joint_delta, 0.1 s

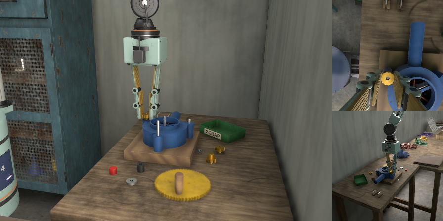R joints -17 25 124 0 30 -69, 598 173 108, 0 0 -100, 100 -7 0, 28. Torso joints 30. Base. Camera 877 -734 407, -22 93 -30, 97 23 1

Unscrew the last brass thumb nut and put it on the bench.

R501500501501500298472 B500500500
